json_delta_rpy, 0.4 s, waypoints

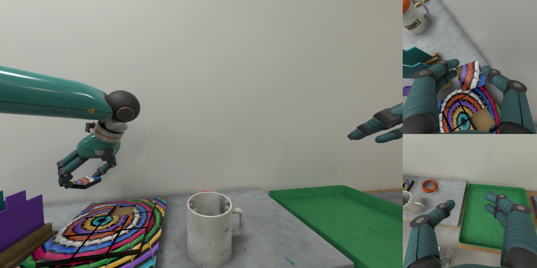R 403 -375 226, 79 13 -60, 17 -99 1, 55, tips 0 -37 146, 12 36 147, -12 36 147. L 601 249 101, 29 56 -78, 80 -58 -12, 43, tips 0 31 145, 12 -27 146, -12 -32 147. Base. Camera 198 -14 237, 99 -15 -5, -15 -99 0

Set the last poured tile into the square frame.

{"right": {"position": {"x": 0.2, "y": 0.1, "z": -0.2}, "thumb": {"thumb_x": 0.0, "thumb_y": 0.6, "thumb_z": 0.0}, "index": {"index_x": 0.0, "index_y": -0.1, "index_z": 0.2}, "middle": {"middle_x": 0.0, "middle_y": 0.6, "middle_z": 0.0}}, "left": {"position": {"x": -18.5, "y": -89.1, "z": -19.0}, "rotation": {"roll": -0.2, "pitch": -1.7, "yaw": 12.3}, "grip": 0.22, "thumb": {"thumb_x": 0.0, "thumb_y": -3.5, "thumb_z": -0.5}, "index": {"index_x": 0.0, "index_y": 0.2, "index_z": 0.0}, "middle": {"middle_x": 0.0, "middle_y": 5.6, "middle_z": -0.8}}, "base": {"forward": -0.1, "left": 0.0, "turn_left": 0.0}}
